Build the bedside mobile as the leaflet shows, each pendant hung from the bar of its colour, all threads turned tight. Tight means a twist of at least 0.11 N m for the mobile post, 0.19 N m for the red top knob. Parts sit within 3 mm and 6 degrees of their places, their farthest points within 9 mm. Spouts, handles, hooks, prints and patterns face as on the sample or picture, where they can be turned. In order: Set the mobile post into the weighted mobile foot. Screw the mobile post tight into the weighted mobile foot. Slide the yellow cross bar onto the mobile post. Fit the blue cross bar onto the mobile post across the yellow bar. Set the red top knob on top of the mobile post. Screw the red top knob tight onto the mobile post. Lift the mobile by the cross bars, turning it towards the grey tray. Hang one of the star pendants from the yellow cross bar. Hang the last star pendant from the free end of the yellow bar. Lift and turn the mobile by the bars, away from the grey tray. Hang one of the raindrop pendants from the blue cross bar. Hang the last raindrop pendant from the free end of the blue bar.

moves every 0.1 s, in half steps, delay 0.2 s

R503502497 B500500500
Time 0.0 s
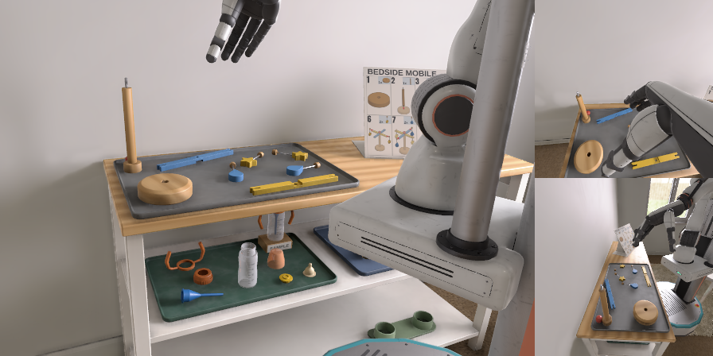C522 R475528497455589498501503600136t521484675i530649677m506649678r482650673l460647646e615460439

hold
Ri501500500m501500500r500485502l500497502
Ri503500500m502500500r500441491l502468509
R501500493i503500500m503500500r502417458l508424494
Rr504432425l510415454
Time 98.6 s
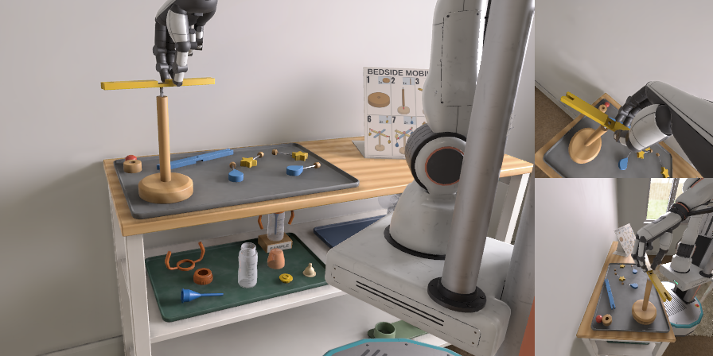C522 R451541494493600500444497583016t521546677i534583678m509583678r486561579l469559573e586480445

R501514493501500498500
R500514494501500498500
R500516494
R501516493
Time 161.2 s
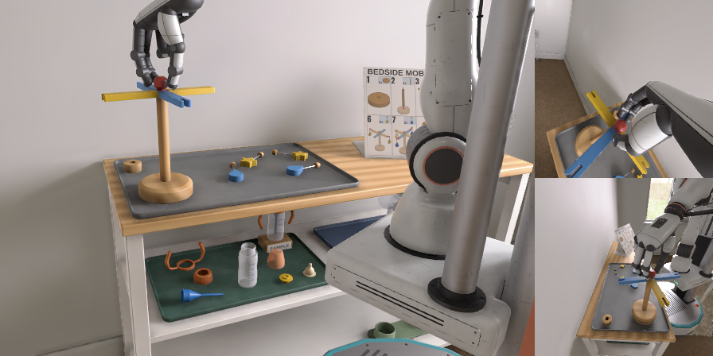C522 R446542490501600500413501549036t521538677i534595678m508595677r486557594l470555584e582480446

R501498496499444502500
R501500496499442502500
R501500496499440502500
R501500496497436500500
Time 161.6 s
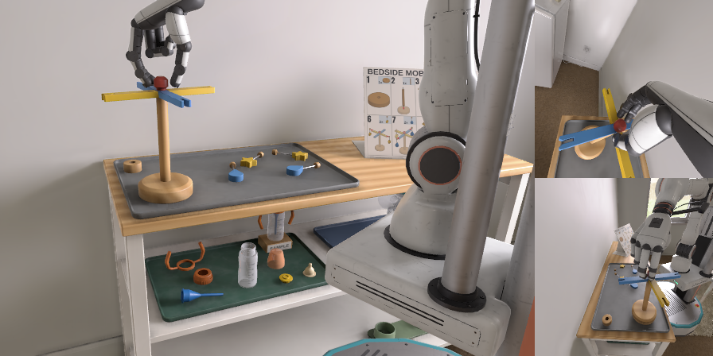C522 R445542490500600500400500507036t521538677i534595678m508595677r486557594l470555585e582480447

R501500496497434500500
R501500496497428500500
R502500494497422500500
R502502494497420500500t500504500i499496500m501498500
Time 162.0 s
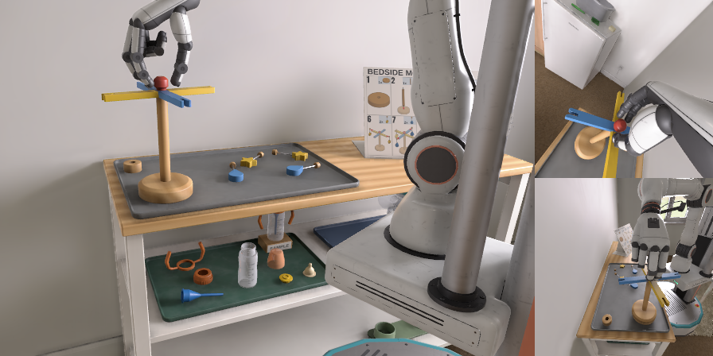C522 R445541490500600500409500460036t521538677i534595678m508595677r486557594l470555585e573482453

R502502494496424499500t500505500i499494500m501496500
R502504494497430497500t500505500
R508512491497434495500t500505500i500494500m500496501
R514524486495440491500t500504500i500498499m500496500
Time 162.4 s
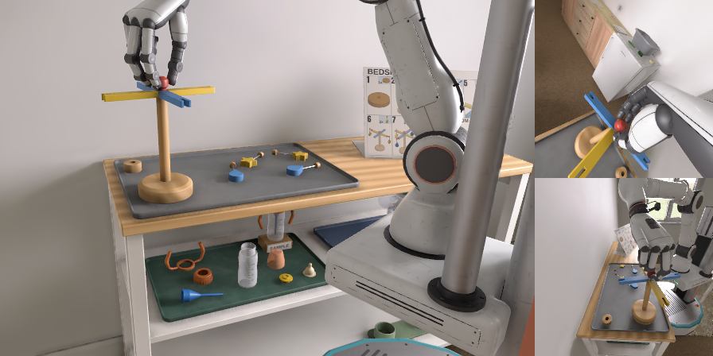C522 R445541490498600500450499413028t522542677i534591679m509592678r486557594l470555585e554490465

R518534484493456489500t500504500m500495500
R518538484493478489500t500501500i500496499m500499500
R518534484493492489500t500506498i499492499m499497499r499500498l500500499
Rt501512496i499490498m499495498r500500496l501500496
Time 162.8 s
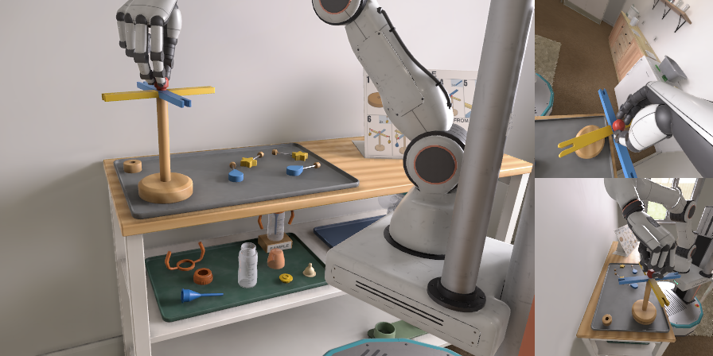C522 R445540490498600500480500402023t521545677i534591678m509589678r486557594l470555585e543497469

R519532487t502516495m500494497r500500496l501501496
Rt503516496r500500496l501501496
Rt504515496r500500496l501501496
Rt503515496i498492498r500500496
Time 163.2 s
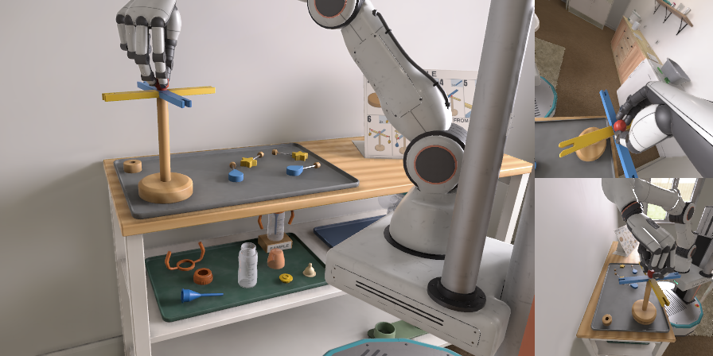C522 R446541489501600498481498402021t519545676i534588678m509588677r486557589l470556580e541499470

Rr500501496l500501497
R511526491500508497500r500501496l500501497
R506520492501528498500
R503510497502548501500r499501496l500501497
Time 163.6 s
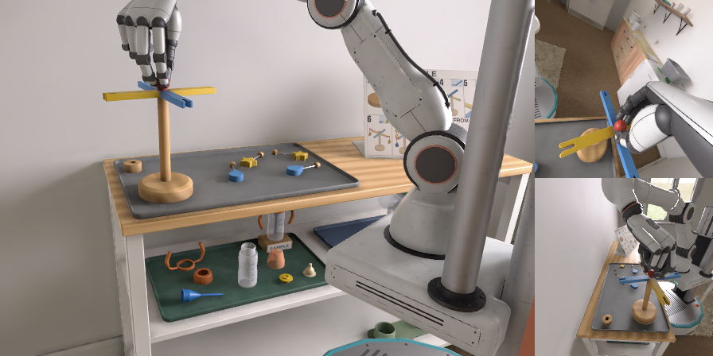C522 R446541489502600498479498402021t518545676i533587678m509587676r486558584l470558576e542499470

R500504497502562504500
R503506497502568504500
R503506497502572504500m500494499r500502499l500501499
R503506497503578503500
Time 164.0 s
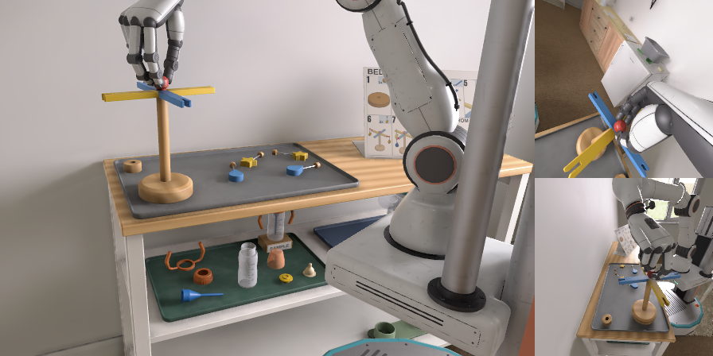C522 R445541489501600499445499416021t518545676i534587678m509588677r486558581l469559573e552492466

R503506497503578503500
R501506496503574503500t503515496r499502499
R503506497503570503500
R503506497503566503500
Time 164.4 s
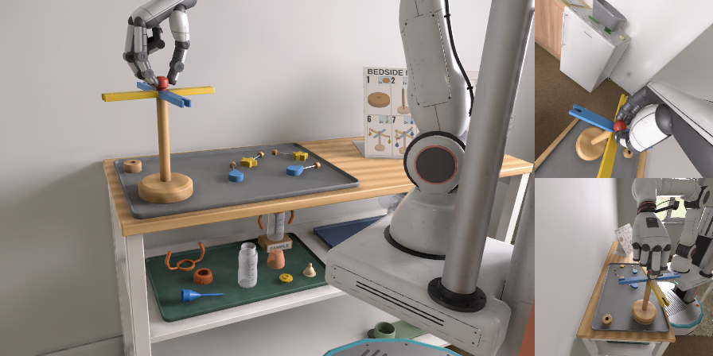C522 R445541489501600498408500460021t519545676i534587678m509588677r486560580l469560572e569483455

R501506496503560503500
R501506496503558500500
R501506496503558500500
R501506496503558500500
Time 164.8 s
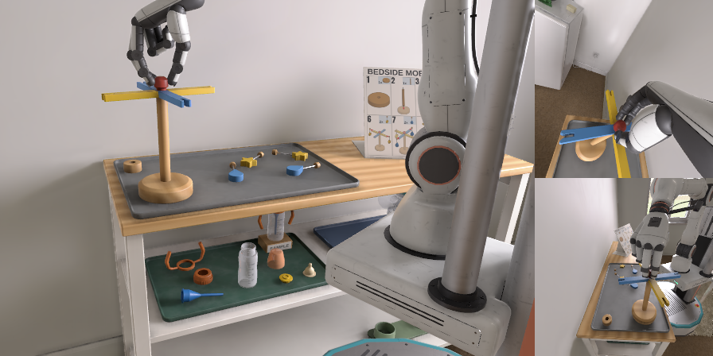C522 R445541489499600498401500513021t520545676i534587678m509587677r485561579l469560572e582480447

R501506496503560497500t500515496
R501506496503562497500
R501506496503568497500
R501506496503570497500
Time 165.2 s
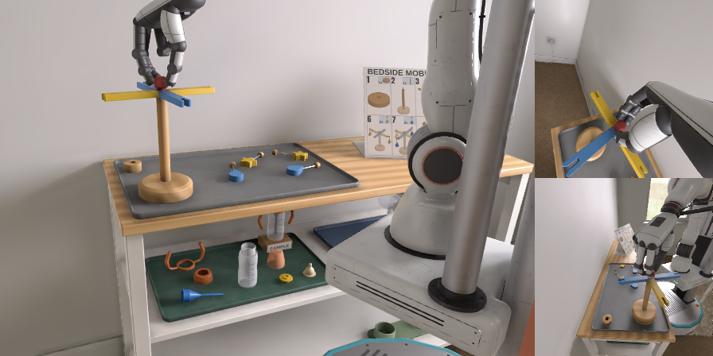C522 R445541490499600498413500550021t519545676i534587678m509587677r485561579l469560572e584480446

R501506496503578497500
R501506496503588497500
R501508496501588496500
R502508494501584496500
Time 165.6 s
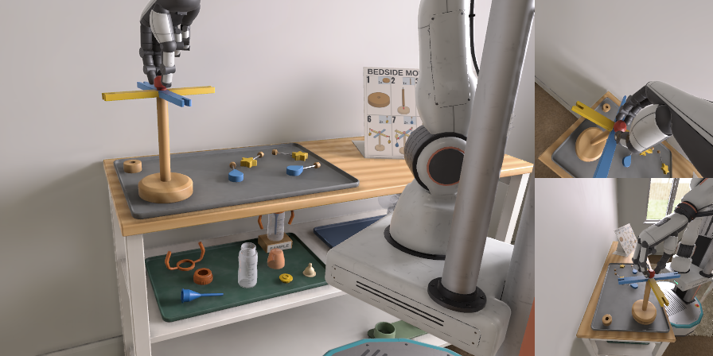C522 R445541490499600499454500589021t518544676i534587678m509587677r485561579l469560572e577481446

R502508494501580496500t501510498i499496499m500496499
R502508494498572496500t500502500i500499500m500499500
R502508494498558496500t501500500i500501500m500501500
R504508495498532496500t501500500i500502500m500502500
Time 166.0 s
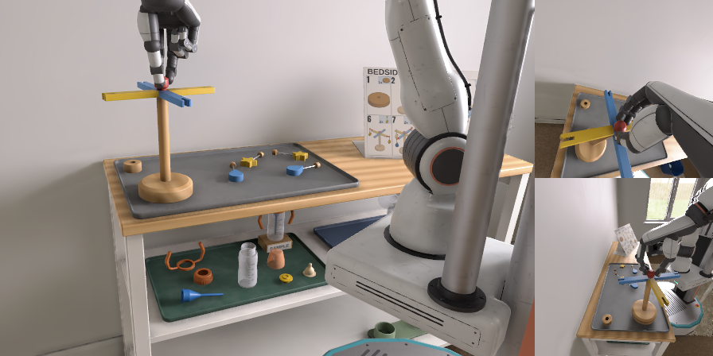C522 R445541489498600500514500599022t517543677i534586678m509587677r485561579l469560572e558486445

R505508494500500497500t501499499i500503500m500503500
R505506497500470497500t501498500i500503500m500503500
R503502497500446497500t502495500i500507500m500505500r500499502l500499502
R503500497500430500500t503496500r500500505l501497507
